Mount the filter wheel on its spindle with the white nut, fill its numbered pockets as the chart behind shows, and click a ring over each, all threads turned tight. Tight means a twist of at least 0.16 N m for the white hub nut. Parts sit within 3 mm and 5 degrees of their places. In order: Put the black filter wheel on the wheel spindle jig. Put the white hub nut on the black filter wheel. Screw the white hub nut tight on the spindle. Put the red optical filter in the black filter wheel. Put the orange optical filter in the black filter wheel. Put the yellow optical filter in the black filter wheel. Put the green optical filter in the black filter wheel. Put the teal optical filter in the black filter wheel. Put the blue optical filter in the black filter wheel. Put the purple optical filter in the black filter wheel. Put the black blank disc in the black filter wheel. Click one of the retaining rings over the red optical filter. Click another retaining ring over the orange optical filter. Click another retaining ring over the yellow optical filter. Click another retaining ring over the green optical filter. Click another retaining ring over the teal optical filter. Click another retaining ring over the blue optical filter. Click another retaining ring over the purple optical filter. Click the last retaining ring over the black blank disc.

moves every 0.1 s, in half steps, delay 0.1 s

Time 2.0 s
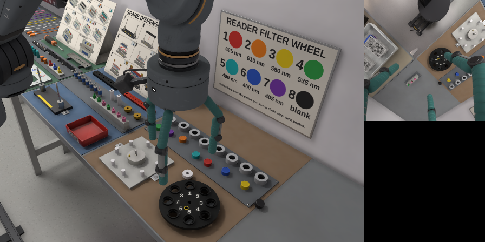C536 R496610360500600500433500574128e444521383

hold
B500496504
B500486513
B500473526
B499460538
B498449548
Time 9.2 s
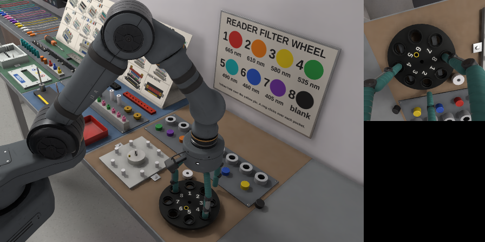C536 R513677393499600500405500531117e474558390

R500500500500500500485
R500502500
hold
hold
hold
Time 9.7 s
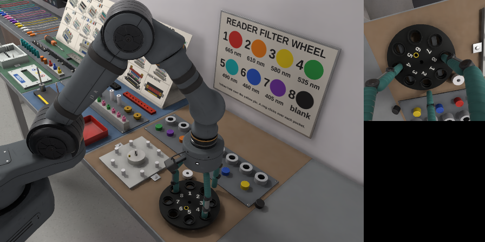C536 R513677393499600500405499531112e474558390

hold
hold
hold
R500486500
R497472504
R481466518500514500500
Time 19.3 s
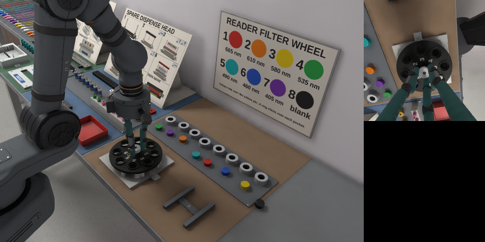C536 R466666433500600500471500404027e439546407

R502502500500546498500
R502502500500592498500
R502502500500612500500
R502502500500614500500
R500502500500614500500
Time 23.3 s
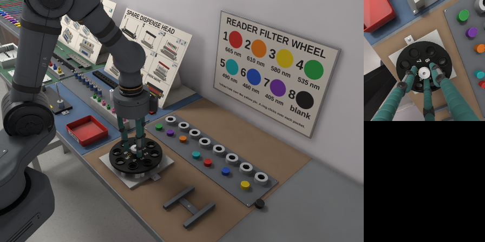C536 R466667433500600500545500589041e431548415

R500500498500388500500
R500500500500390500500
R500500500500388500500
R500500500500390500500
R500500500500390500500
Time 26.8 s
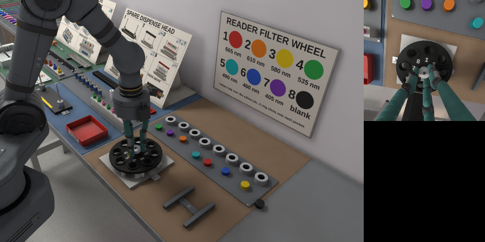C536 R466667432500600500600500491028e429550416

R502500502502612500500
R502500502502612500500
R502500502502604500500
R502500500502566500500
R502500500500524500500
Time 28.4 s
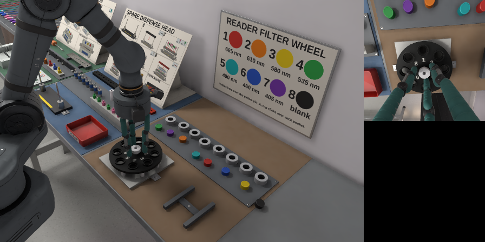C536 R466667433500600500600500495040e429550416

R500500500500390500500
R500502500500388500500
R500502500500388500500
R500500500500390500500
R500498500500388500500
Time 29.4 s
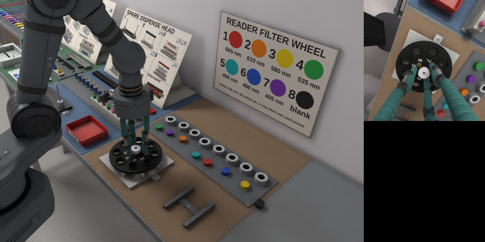C536 R466667433501600500455500589040e432548413

R500500498500388502500
R500500500500388500500
R500500500500390500500
R498500500500390500500
R500500500500390500500
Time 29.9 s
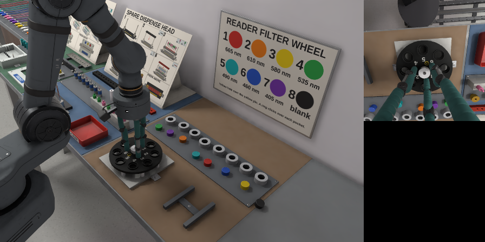C536 R466667432501600500400501495040e436547410

R502500500500390500500
R500500500500396500482
R500502500500436500500
R500502500500484500500
R500502502500542500500
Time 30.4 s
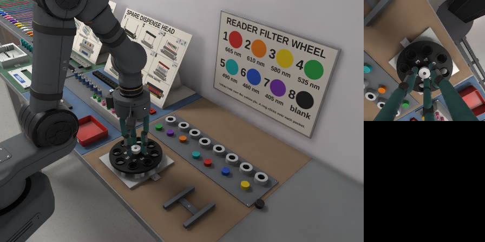C536 R467667432500600500434501425032e438547408

R502502502500588500500
R502502502500610500500
R502502500500614500493e484504516
R502502500502614500504
R502500500502614500500
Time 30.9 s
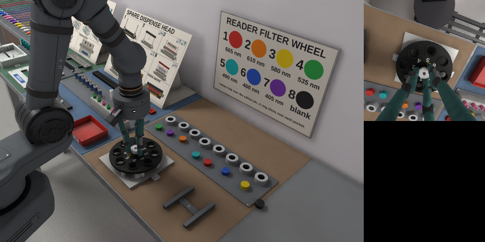C536 R466667432500600500400500499028e435547411

R502500500502614500500
R502500500500610500500
R502500500500612500500
R500500500502612500500
R500500500502614500500
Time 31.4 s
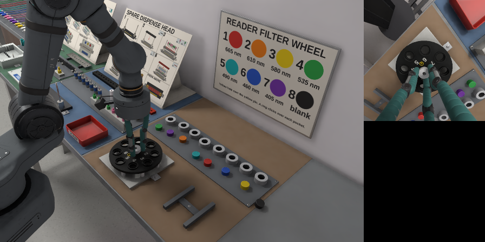C536 R466667433500600500440500580028e433548413

R500500500502612500500
R500500500500612500500
R500500500500612500500
R500500500502614500500
R500500500502612500500
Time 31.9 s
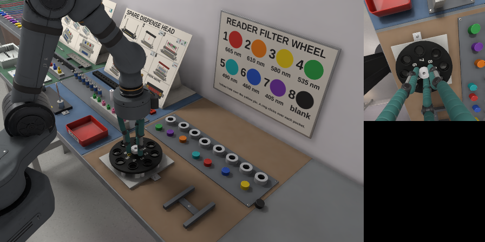C536 R467667432500600500550500587028e431549415

R500500500500610500500
R500500500500610500500
R500500502500610500500
R500500502500614500500
R500500502502614500500
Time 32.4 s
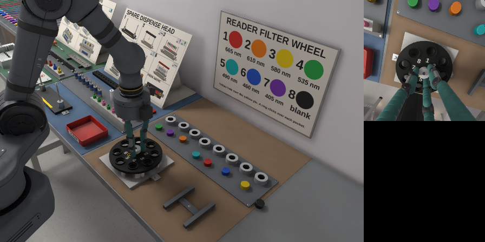C536 R466667432500600500599500513028e429550416

R500500502502612500500
R500500502502612500500
R500500502502604500500
R500500502500566500500
hold
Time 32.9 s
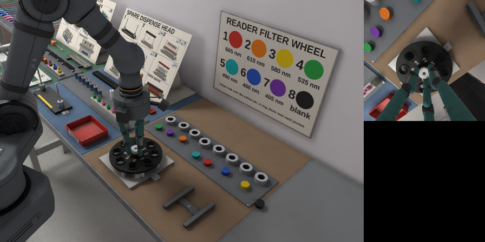C536 R466667432501600500557500418028e427551417

R500500502502504500500
hold
hold
R500498502500498500512
R500498502500492500500
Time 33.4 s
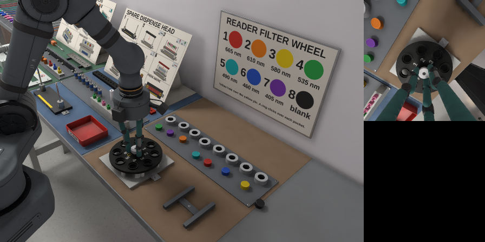C536 R466667432500600500553500415028e427551417

R500498502500454500500
R502498500500412500500
R502500500500392500500
R500500500500388500500
R498500500500388500500
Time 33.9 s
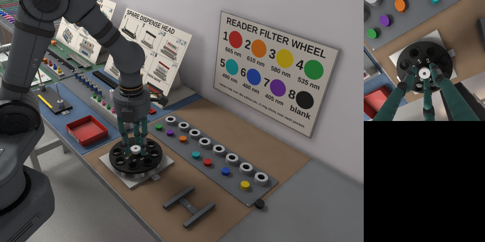C536 R467667433501600500589500455040e428550417

R500500500500388500500
R500502498500388500500
R502500498500388500500
R500500500500388500500
R500500500500388500500
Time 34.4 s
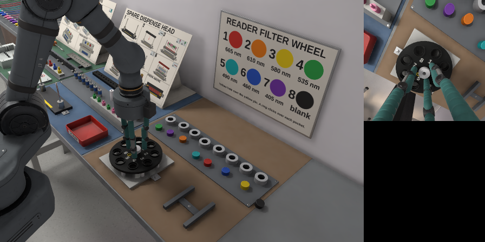C536 R467667432501600500584499554040e430549416

R498500500500388500500
R500500500500390500500
R500500500500390500500
R500500500500388500500
R500500500500388500500
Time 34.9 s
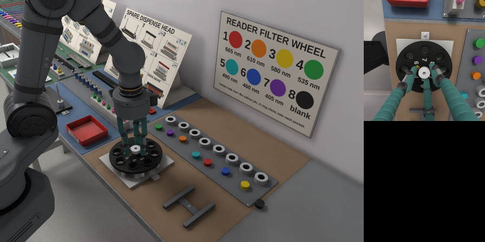C536 R466667433501600500495500600040e431548414

R500502500500388500500
R500502500500390500500
R500500500500390500500
R500498500500388500500
R500500500498388500500
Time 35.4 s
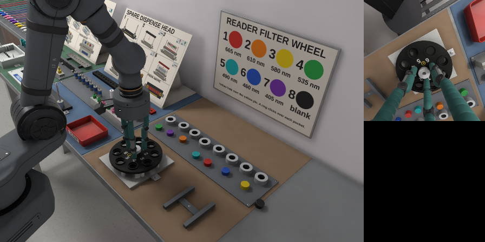C536 R466667433501600501411500546040e434547412

R500502500498388500500
R500500500500390500500
R500500500500388500500
R500500498500396500482
R500502500500434500500
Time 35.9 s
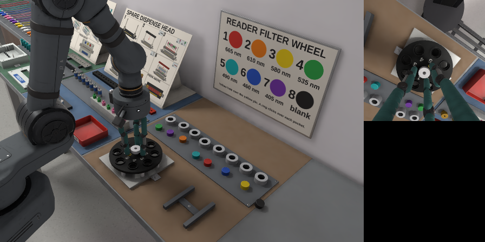C536 R466667433501600500422501438040e437547409

R500502500500484502500
R500502500500544502500
R500500502502590500500
R500500502500610500500
R500500502500612500493
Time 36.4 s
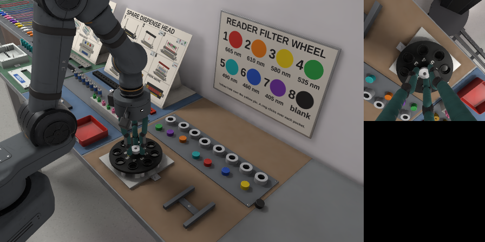C536 R467667432500600500413500450028e437547409

R500500502502612500504
R500500502502612500500
R500500502502612500500
R500500502502612500500
R502500502502612500500
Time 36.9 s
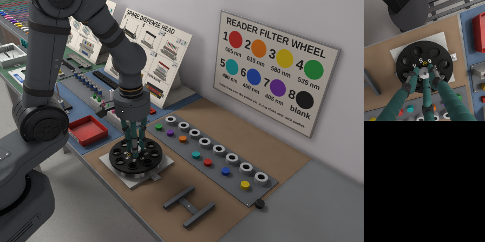C536 R466668432500600500413500550028e435547412

R502500502502612500500
R502500502502612500500
R502500502502612500500
R502500502502612500500
R502500502500612500500
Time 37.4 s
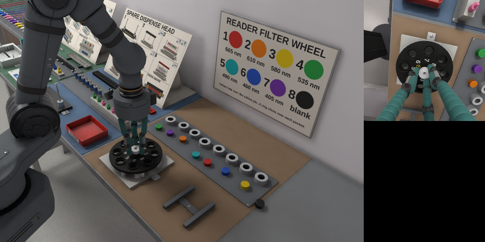C536 R466668432500600500509500600028e432549415

R502500502500612500500
R502500500502610500500
R502500500502610500500
R502500500500612500500
R502500500500612500500
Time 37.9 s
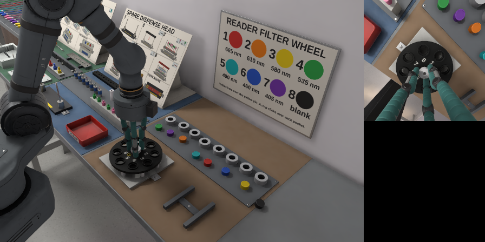C536 R466668433500600500591500542028e430550416

R502500500500612500500
R500500500500610500500
R500500500500610500500
R500500500500612500500
R500500500500604500500
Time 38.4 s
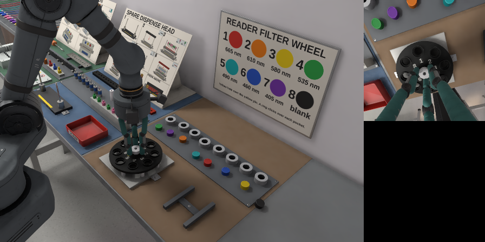C536 R466668433500600500582500443028e428551417

R500500500500566500500
R500500500502524500500
hold
hold
R500498500500500500512
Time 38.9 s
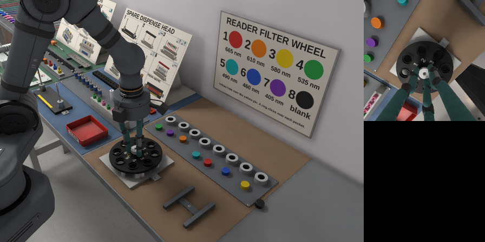C536 R466668433500600500554500416028e428551417

R500496500500492500500
R500496500500454500500
R500500500500412500500
R500502500500392500500
R500500500500390500500
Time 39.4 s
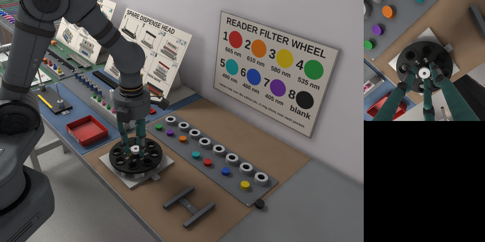C536 R467667433500600500584500446040e429550417

R500500500500388500500
R500500500500388500500
R500500500500390500500
R500500500500390500500
R500500500500388500500
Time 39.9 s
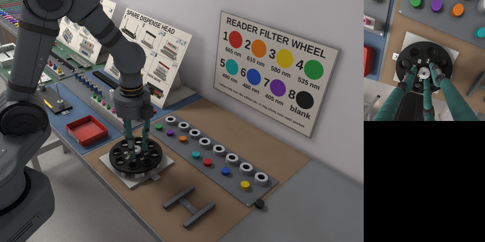C536 R466667433500600500589500546040e430549416

R500500500500388500500
R500500500500390500500
R500500500500388500500
R500500500500390500500
R500500500500388500500
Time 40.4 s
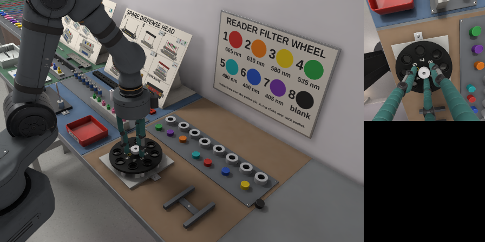C536 R466667433501600500505500600040e432548414

R500500500500388500500
R500500500500388500500e506498497
R500502500500390502500
R498502500500390502500
R500500500500390500500
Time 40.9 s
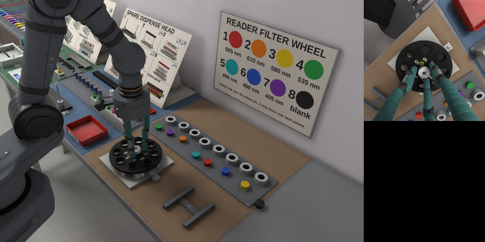C536 R466667433500600500417500555040e434547413

R500498500500388500500
R500500500500388500500
R500500500500388500500
R502500500500388500500
R500500500500390500500
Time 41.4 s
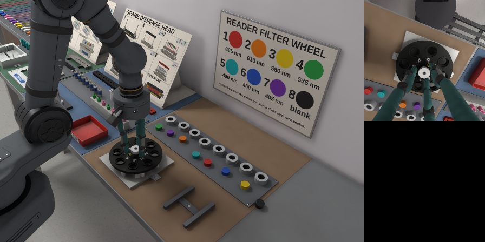C536 R466667433500600500406500465040e436547410

R500500500500388500500
R500500500500396500480
R500502498500436500500
R500502500500484500500
R500502500500544500500
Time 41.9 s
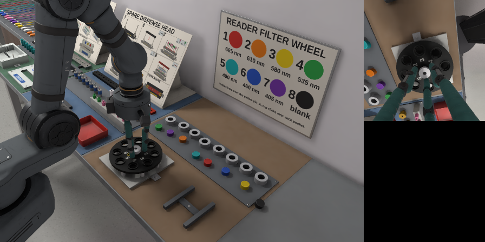C536 R467667433500600500470500405034e439547408

R500500502502590500500
R500500502502610500500
R500500502500612500500
R500500502500612500490
R500500502502612500500
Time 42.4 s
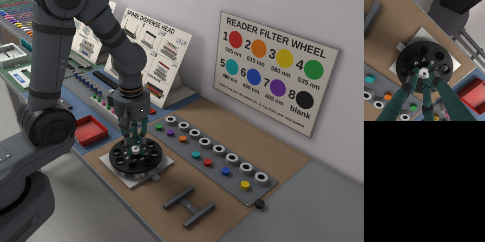C536 R466668432500600500413500450027e437547410

R502500502502612500500
R502500502502612500500
R502500502502610500500
R502500502502612500500
R502500502502612500500
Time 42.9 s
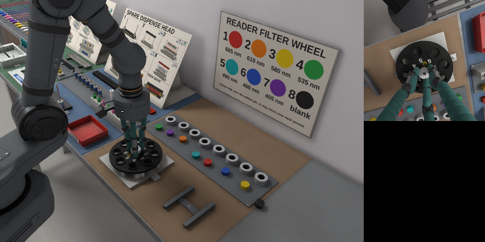C536 R466668432500600500418500558027e434548413

R502500502502612500500
R502500500502612500500
R502500500502612500500
R502500500502612500500
R502500500502610500500
